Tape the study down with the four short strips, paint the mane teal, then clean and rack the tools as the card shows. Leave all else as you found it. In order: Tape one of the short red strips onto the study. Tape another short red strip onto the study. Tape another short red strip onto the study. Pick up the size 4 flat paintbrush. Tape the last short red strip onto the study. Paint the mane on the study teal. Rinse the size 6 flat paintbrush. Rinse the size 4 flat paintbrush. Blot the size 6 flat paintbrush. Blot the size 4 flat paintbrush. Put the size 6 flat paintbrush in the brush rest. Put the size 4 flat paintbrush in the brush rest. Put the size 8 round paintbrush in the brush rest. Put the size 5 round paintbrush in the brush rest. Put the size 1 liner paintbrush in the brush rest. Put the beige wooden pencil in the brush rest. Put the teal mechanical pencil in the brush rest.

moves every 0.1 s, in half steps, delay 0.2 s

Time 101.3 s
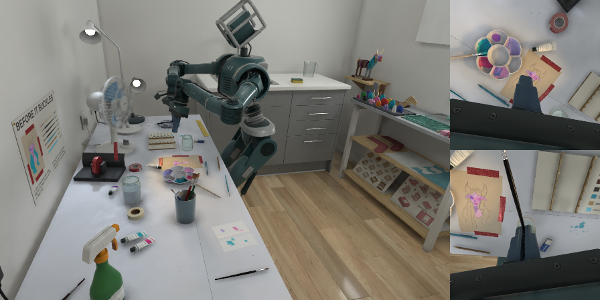C525 R437627618500600500449500586004e433570693 L445623566479597486446501584000e509581521

hold
hold
hold
hold
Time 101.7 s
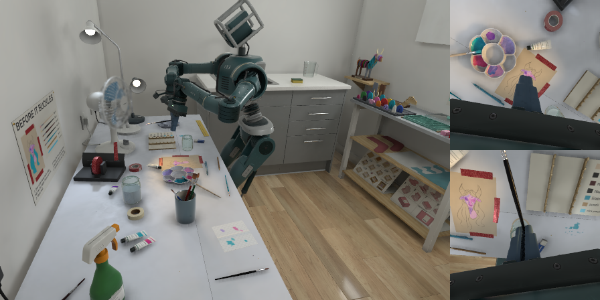C525 R436627620500600500450500586004e432570695 L444623568479597486446500584000e508581523

hold
L513524498499522492500
L525546496501544484500
L531558496502552480500
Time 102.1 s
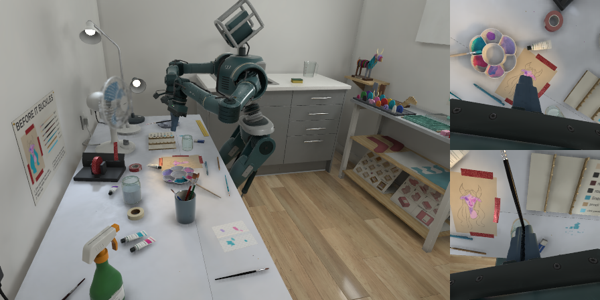C525 R436627620500600500450500586004e432570695 L444623568479597486447501585000e509582523

L531556496502552480500
L531558498504554480500
L531556498506554481500
L531556496507554483500
